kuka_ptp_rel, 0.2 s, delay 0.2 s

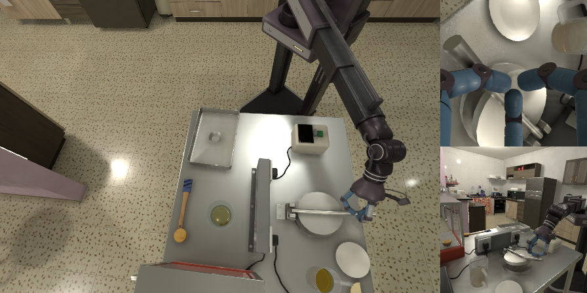R joints -59 175 186 -15 -54 84, 577 786 130, 48 40 -78, 86 -41 31, 9, tips 0 -11 131, 11 6 133, -11 7 132. Torso joints 722. Camera 969 620 922, -23 -39 -89, -78 63 -7

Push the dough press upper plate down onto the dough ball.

PTP_REL {A1 0.17, A2 2.4, A3 2.4, A4 0.97, A5 -1.24, A6 -1.01}
GRIP(11.0)
SET_thumb({thumb_x 0.0, thumb_y -0.6, thumb_z 0.9})
